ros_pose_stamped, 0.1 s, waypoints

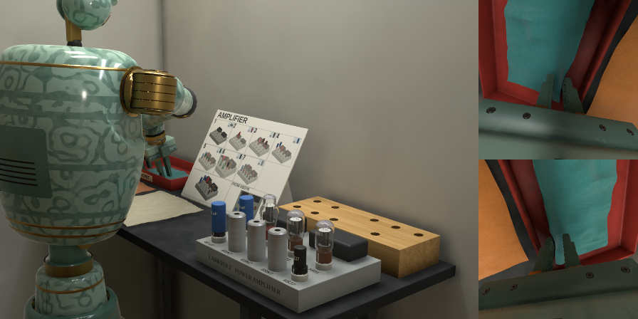R 568 65 36, 23 -10 -97, 88 -40 25, 17. L 635 193 35, 23 -11 -97, -89 39 -25, 17. Base. Camera -1262 -1157 624, 86 44 -24, 46 -89 0
right_pose: {position: {x: 0.5679, y: 0.0650, z: 0.0365}, orientation: {x: 0.833, y: 0.539, z: 0.071, w: 0.106}}
right_gripper: {position: 0.0169}
left_pose: {position: {x: 0.6354, y: 0.1934, z: 0.0353}, orientation: {x: -0.542, y: 0.831, z: -0.111, w: 0.064}}
left_gripper: {position: 0.0168}
base: {forward: 0.0000, left: 0.0000, turn_left: 0.000}

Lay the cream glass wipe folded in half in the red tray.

right_pose: {position: {x: 0.5659, y: 0.0650, z: 0.0549}, orientation: {x: 0.832, y: 0.538, z: 0.075, w: 0.111}}
left_pose: {position: {x: 0.6337, y: 0.1925, z: 0.0535}, orientation: {x: -0.542, y: 0.830, z: -0.117, w: 0.067}}
base: {forward: 0.0001, left: 0.0003, turn_left: 0.001}
